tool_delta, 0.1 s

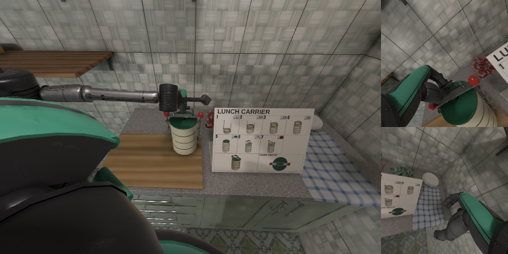R 499 177 235, 0 100 0, 63 0 77, 70, tips 15 4 124, 24 89 125, 6 89 125, -10 40 66, -21 39 59. L -33 340 487, 3 94 33, -5 33 -94, 0, tips 16 -43 123, 23 -53 124, 8 -49 124, -10 -43 56, -22 -42 51. Base. Head 38 42. Camera 1510, 0 67 74, 100 0 0

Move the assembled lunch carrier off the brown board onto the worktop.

R499499500500500500501t500500500i500500500m500500500r500500500l500500500 L500497487500500500500t502476488i498512495m497509494r500500500l501501500 B500500500
